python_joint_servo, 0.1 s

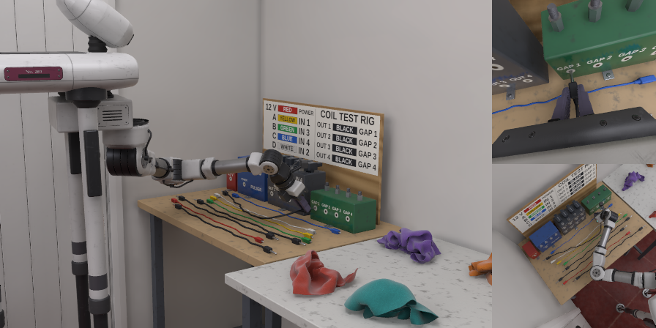R joints -58 72 85 109 140 80 -59, 853 56 55, 63 12 -77, 19 -98 0, 15. Torso joints 620. Base. Camera -157 -1826 617, 38 90 -19, 92 -39 0
arm.servo_j([-1.011, 1.253, 1.480, 1.897, 2.442, 1.392, -1.037])
arm.gripper.move(0.015)
torso.move(0.620)
base.move(0.000, 0.000, 0.000)

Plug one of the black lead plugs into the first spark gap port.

arm.servo_j([-1.006, 1.254, 1.477, 1.885, 2.441, 1.388, -1.034])
arm.gripper.move(0.000)
